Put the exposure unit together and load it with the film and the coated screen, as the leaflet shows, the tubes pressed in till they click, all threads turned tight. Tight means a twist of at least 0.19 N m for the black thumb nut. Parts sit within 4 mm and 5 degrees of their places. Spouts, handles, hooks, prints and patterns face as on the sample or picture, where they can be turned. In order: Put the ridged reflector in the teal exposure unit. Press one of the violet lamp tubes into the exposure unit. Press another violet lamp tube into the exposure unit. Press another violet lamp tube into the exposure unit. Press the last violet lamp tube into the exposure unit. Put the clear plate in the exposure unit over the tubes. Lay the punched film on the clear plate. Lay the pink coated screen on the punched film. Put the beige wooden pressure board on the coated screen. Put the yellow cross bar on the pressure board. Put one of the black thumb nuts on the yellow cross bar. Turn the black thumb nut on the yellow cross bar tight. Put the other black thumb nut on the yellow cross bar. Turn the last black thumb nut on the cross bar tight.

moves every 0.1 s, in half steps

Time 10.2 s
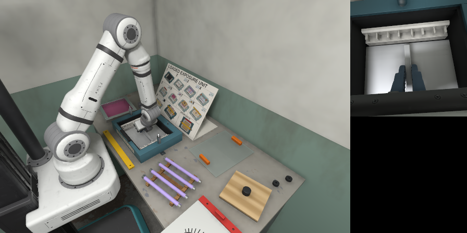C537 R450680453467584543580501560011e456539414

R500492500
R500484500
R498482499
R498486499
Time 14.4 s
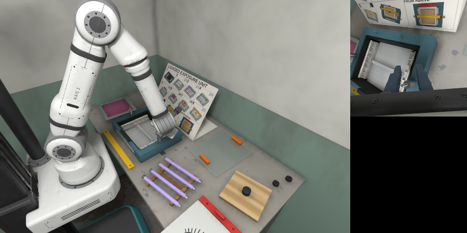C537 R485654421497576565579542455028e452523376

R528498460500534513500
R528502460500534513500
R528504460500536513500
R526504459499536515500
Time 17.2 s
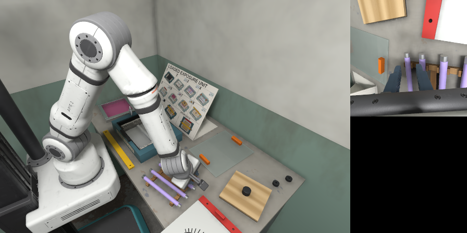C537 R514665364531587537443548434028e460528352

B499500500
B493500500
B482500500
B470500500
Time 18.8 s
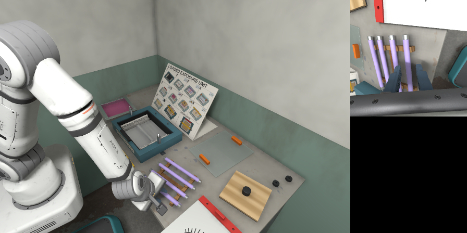C537 R484665346531587537443549434028e430528334

hold
hold
hold
R499510511 B500500500
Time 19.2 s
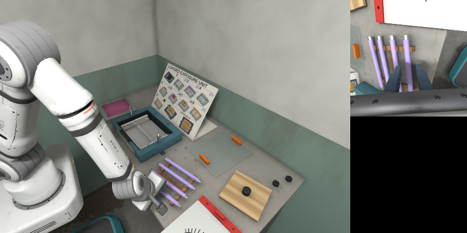C537 R484665346531587537443549434028e430528334

R497524523
R493540539
R491550547
R489548546
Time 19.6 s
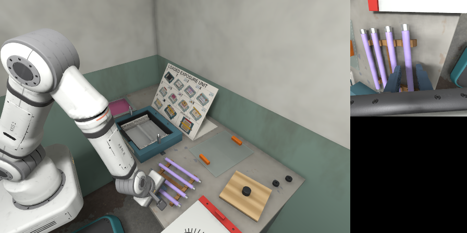C537 R482674354531588537443548434028e436533337

R490538536
R493526526
R495516518
R497508510
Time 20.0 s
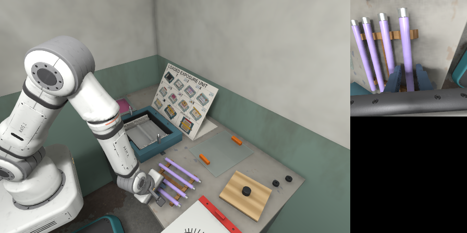C537 R481679359531588537443548434028e442537340

R499502502
hold
R501500498500500500472
R500500500
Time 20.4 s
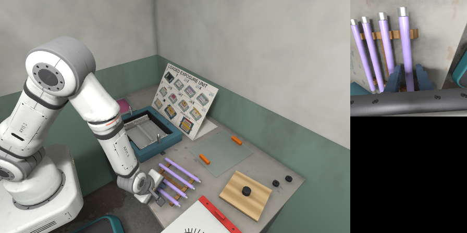C537 R481679359531588537443548434028e443537340

hold
hold
hold
hold
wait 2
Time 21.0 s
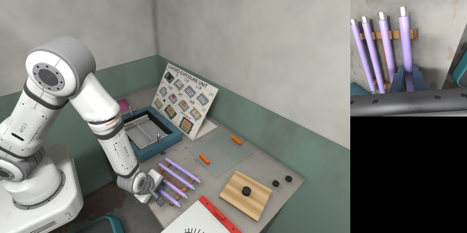C537 R481679359531588537443548434014e443537340

R500482500
R500464504498500499500
R497444528492498494500
R494434554485496490500
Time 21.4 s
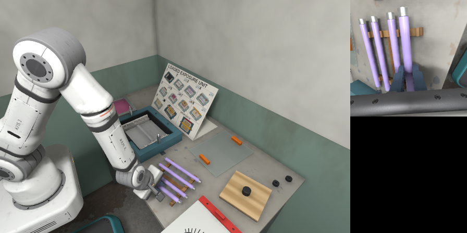C537 R481673361533588535444548432014e436532343

R493434578480496491500
R491440590479496493500
R490446596480496494500
R489452598482496495500
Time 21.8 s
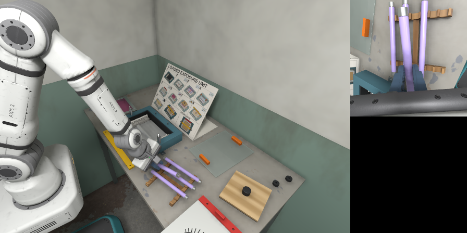C537 R480660379536590522449539424014e420522358

R488456600486500497500
R487462602488502498500
R485468605490502502500
R482472606491504504500
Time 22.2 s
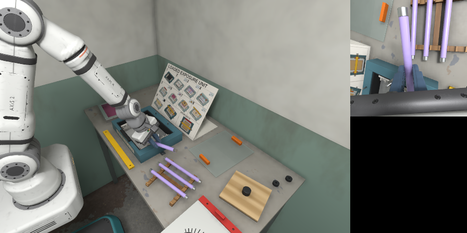C537 R477652400538592513448532421014e411520367

R480480607493508510500
R479486609493512512500
R480492610495514518500
R482494611496516520500
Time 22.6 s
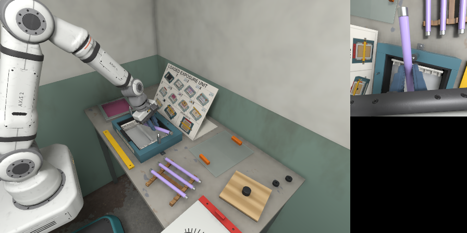C537 R473648423530595505440523424014e410523379

R483498609497520523500
R481502608498522526500
R483506604500522530500
R484506594500520530500
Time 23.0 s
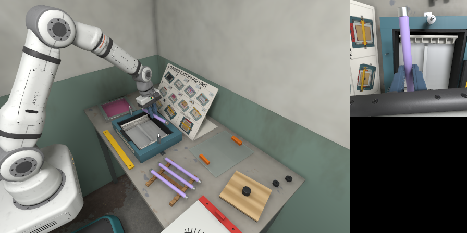C537 R470648446512599499426508434014e415531392

R490504570501514523500
R493502544503508515500
R497500519
R500500504501502503500
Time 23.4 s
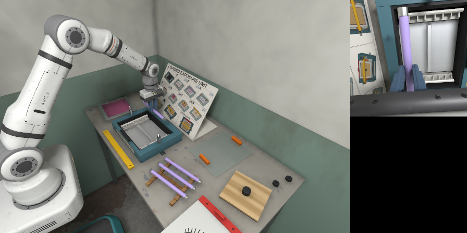C537 R468649457499600500421499439014e419537399

hold
hold
hold
hold
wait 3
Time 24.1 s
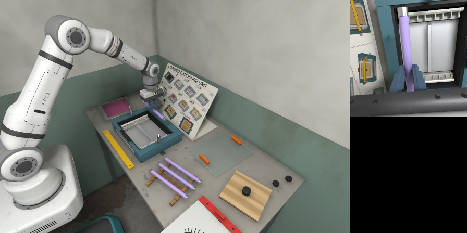C537 R468649457499600500420499439014e419537399

R498512499502500501500
R498530499504500502500
R498556499505500503500
R497576501507500504500
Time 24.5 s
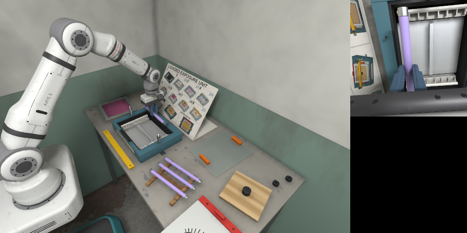C537 R468658457497600503420499439014e421539400

R497582501507500504500
R499572502505500503500
R500554500
R498536499
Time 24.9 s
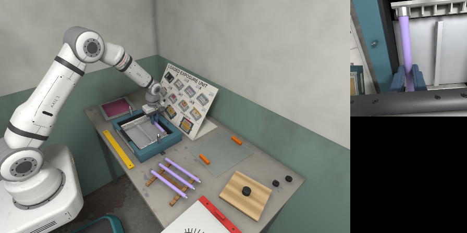C537 R468672457496600506420500440014e426546404

R501522498
R502516496
R503516495496500498500
R501516498494500494500
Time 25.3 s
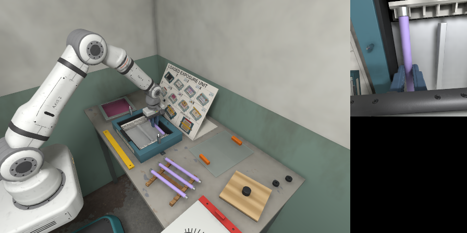C537 R468675456497600504420500440014e428548406

R501514498492500494500
R501510498493500496500
hold
hold
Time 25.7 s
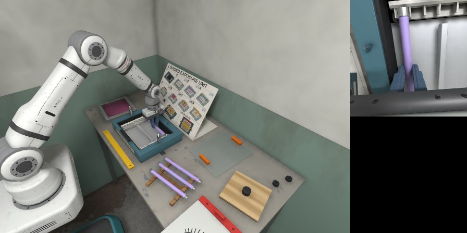C537 R468677456499600500420500439014e427550408

hold
R501508498
R501516498
hold
hold
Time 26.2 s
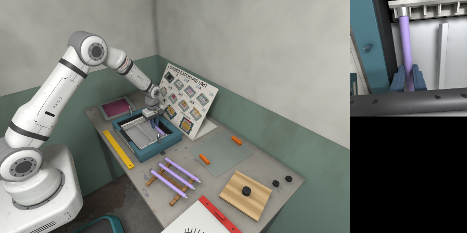C537 R468677456500600500420500439014e427550408

R501508498
R501500498
R501496498
R501492498
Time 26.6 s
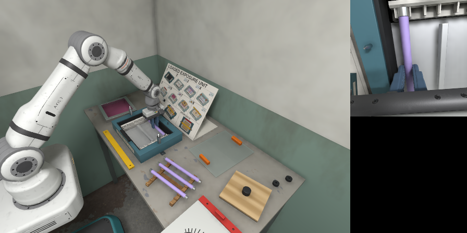C537 R468677456499600500420499439014e427550408

hold
hold
hold
R501484498
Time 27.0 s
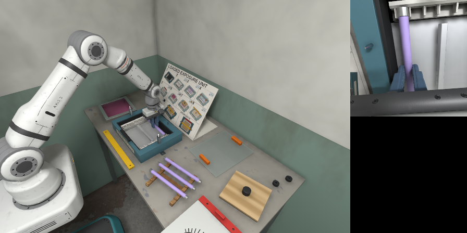C537 R468677456499600500420499439014e427550408

R501468498
R499452497
R501446498
R499452502
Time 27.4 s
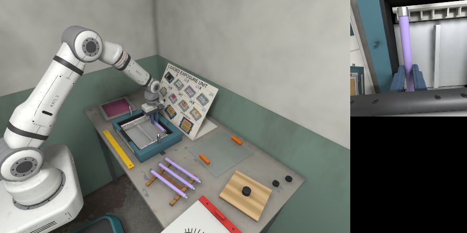C537 R468668456499600500421500439014e425545405

R499462502
R500478500
hold
hold
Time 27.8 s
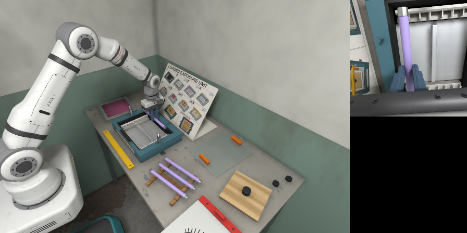C537 R468663456499600500421500439014e423543403

hold
hold
R497510501502500501500
R496520503505500503500
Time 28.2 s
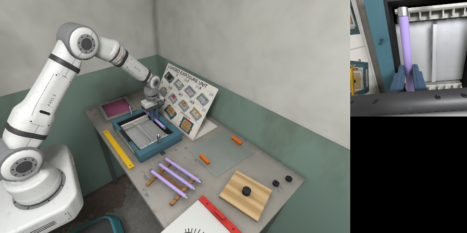C537 R468664456499600501420500439014e423543403

R496534503508500506500
R499540502508500506500
R499536502
R499526502502500501500
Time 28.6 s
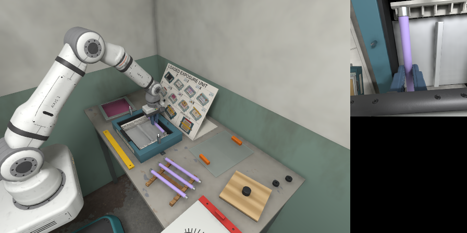C537 R467672457495600505420499439014e426546405

R501518498
R503516495
R502516496497500496500
R501516498494500494500
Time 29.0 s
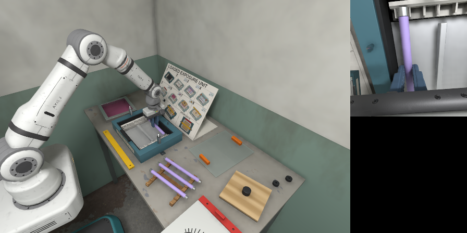C537 R468675456497600504420500439014e428548406

R500514500492500494500
R500510500
R500504500496500498500
R501500498498500499500
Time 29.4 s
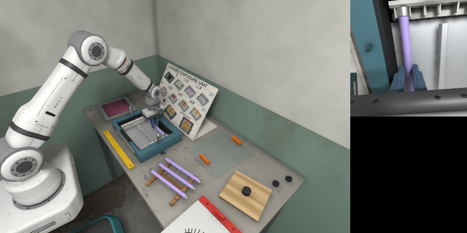C537 R468677456499600500420500439014e427550408

hold
hold
R498510499
R498520499
R498522499
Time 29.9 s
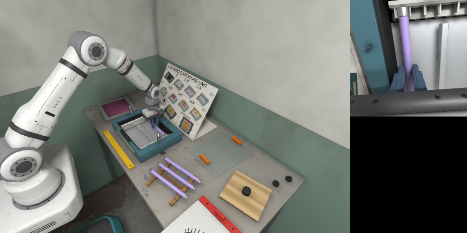C537 R468677456500600501420500439014e427550408

hold
hold
R499520497
R499512497
R499504497
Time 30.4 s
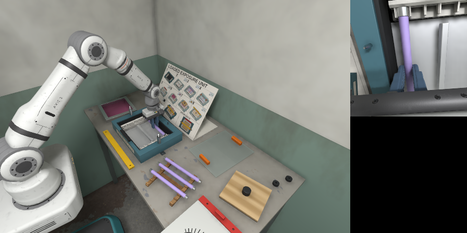C537 R468677456500600501420500439014e427550408

R499498497
R499496497
hold
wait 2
R499498497497500501510
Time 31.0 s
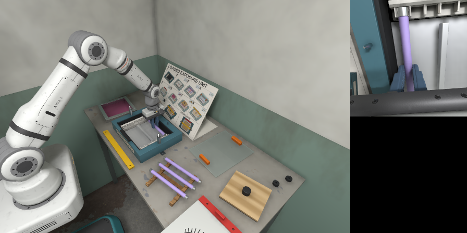C537 R468677457500600501420500439014e427550408

hold
R499498497500500500500
hold
hold
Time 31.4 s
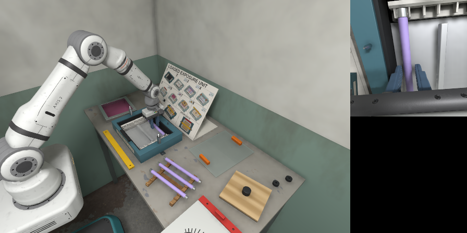C537 R468677456500600501420500439024e427550408

hold
hold
R500500500
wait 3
R500484500
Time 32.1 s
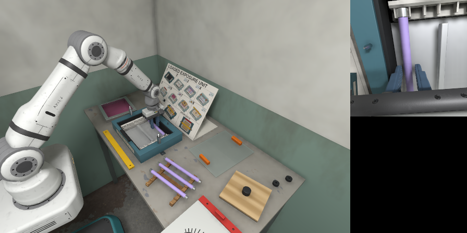C537 R468677456500600500420500439024e427550408

R501466498500500500504
R502442488502500496500
R506428472502500492500
R513424446502500488500
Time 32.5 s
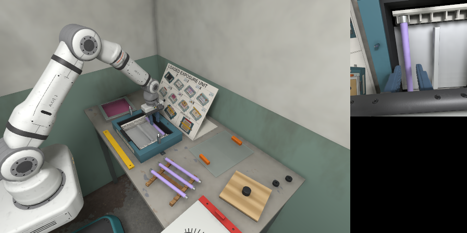C537 R468667454503600501420503440028e423543403

R519430422501500485500
R522442407500502482500
R523450401499502481500
R523458397499500481500
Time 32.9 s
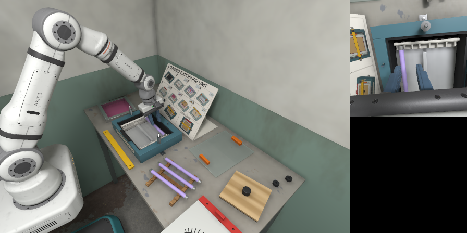C537 R473654436515599502421513440028e417530388

R525466393499498481500
R526478391498496478500
R526490391498494478500
R528504392499490481500
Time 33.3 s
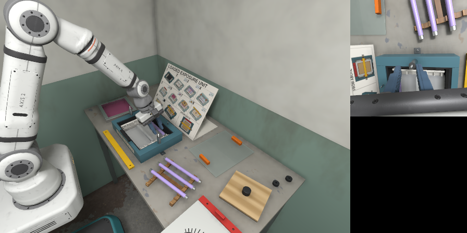C537 R478649413529596502425524438028e412522375

R528514392499488484500
R527522394502488488500
R525526398506488489500
R525530398508488493500
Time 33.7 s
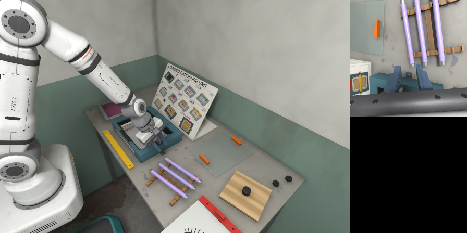C537 R483653391538592507434533432028e414521365

R527530399514488496500
R527530401516490499500
R524530404519490503500
R522530407522488505500
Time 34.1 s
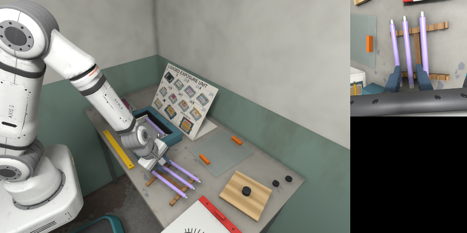C537 R488660370538590521439541432028e424524353

R522530412521488507500
R515524429517490507500
R510516451512492504500
R506508476506496501500
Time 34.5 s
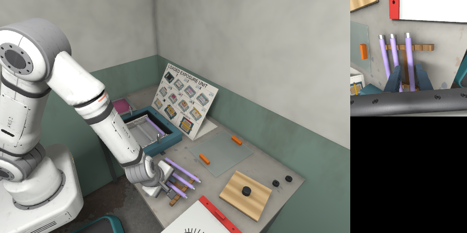C537 R491665355532588536443548434028e432529340

hold
hold
hold
hold
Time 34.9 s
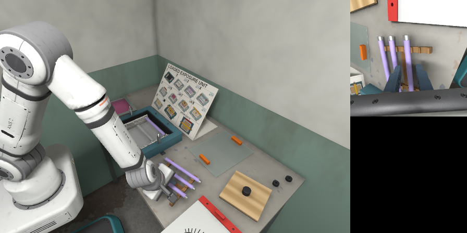C537 R491665354532587537443549434028e433530339

hold
hold
R501500503
hold
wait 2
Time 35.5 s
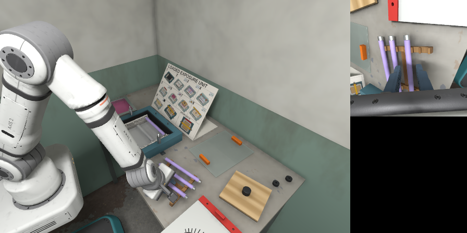C537 R492665355532587537443549434028e433530339

R497510510
R495522522
R491540538
R489550546
